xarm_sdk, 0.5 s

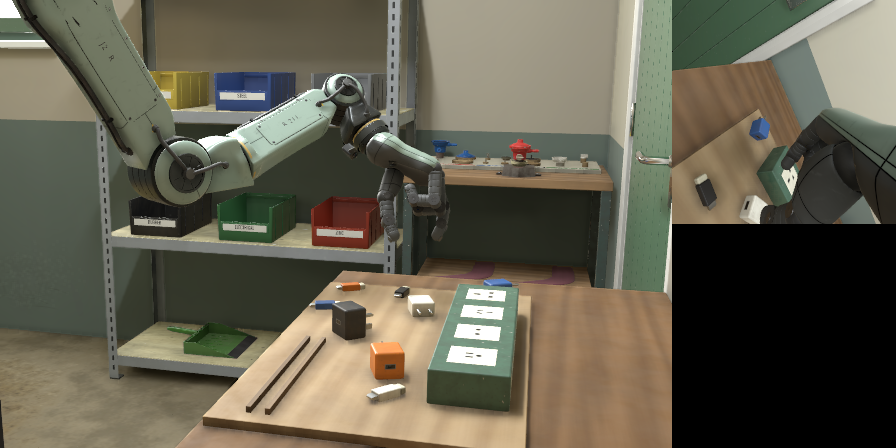R 563 330 929, 8 -45 -89, 99 10 4, 33, tips 20 20 149, 19 90 150, 8 53 90, -13 49 80. Base. Camera 641 -974 1201, -16 97 -20, 99 16 1
arm.set_servo_cartesian([563.2, 329.9, 928.9, 177.4, 27.0, 94.6])
arm.set_gripper_position(240)
arm.move_thumb(19.7, 19.8, 148.8)
arm.move_index(19.5, 90.2, 150.0)
arm.move_middle(8.0, 52.6, 90.1)
arm.move_ring(-13.3, 48.5, 79.9)
base.move(0.0, 0.0, 0.0)

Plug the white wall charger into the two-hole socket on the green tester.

arm.set_servo_cartesian([579.0, 277.4, 872.4, 180.0, 34.7, 104.2])
arm.set_gripper_position(203)
arm.move_thumb(19.6, 24.2, 148.7)
arm.move_index(19.5, 88.5, 150.0)
arm.move_middle(7.6, 52.6, 89.7)
arm.move_ring(-13.3, 48.0, 80.1)
base.move(-0.1, 0.0, 0.0)
